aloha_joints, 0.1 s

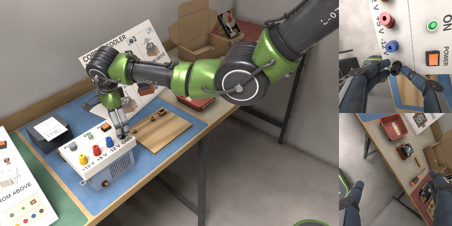R joints -14 -3 116 20 -113 31, 491 -79 217, 57 14 -81, 80 -30 51, 126, tips 0 -75 146, 12 74 147, -12 74 147. L joints 32 33 57 17 -70 139, 588 530 145, -24 2 -97, 97 -9 -24, 21, tips 0 19 146, 12 -19 147, -12 -18 146. Torso joints 826. Base. Camera -30 727 703, 66 -41 -63, -57 -82 -7
[0.564, 0.579, 1.002, 0.296, -1.222, 2.431, 0.16, 0.000, 0.019, 0.146, 0.012, -0.019, 0.147, -0.012, -0.018, 0.146, -0.252, -0.047, 2.033, 0.348, -1.964, 0.548, 1.00, 0.000, -0.075, 0.146, 0.012, 0.074, 0.147, -0.012, 0.074, 0.147, 0.826, 0.000, 0.000, 0.000]

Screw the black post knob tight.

[0.552, 0.562, 1.031, 0.094, -1.126, 2.926, 0.16, 0.000, 0.019, 0.146, 0.012, -0.019, 0.147, -0.012, -0.017, 0.146, -0.252, -0.046, 2.033, 0.348, -1.964, 0.548, 1.00, 0.000, -0.075, 0.146, 0.012, 0.074, 0.147, -0.012, 0.074, 0.147, 0.826, 0.000, 0.000, 0.000]
